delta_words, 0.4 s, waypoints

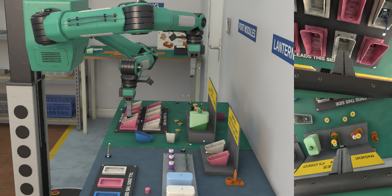R 197 335 1624, 0 100 1, 6 -1 100, 1. L -73 529 1650, 0 100 1, -5 1 -100, 0. Base. Camera 1382, 0 27 96, 100 -1 0

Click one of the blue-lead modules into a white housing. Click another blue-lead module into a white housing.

R right 0 close 1 L right 1 down 12 tipaway 0 close 1 B500500500
